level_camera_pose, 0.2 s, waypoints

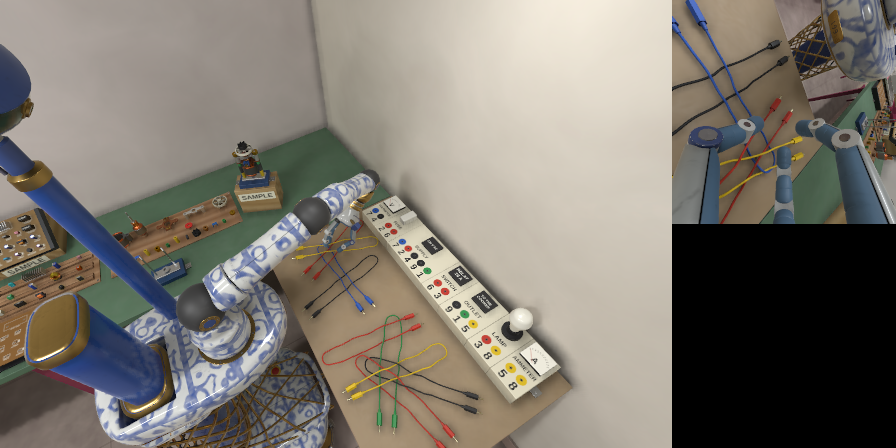R -111 935 701, -56 68 -48, -82 -36 44, 38, tips 0 -34 147, 20 12 147, -20 12 147. Base. Camera 1052, -8 76 64, 99 10 0
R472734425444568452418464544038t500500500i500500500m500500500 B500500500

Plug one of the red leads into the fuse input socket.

R470742425444567451418462543025t500513500i496498500m504498500 B501500500
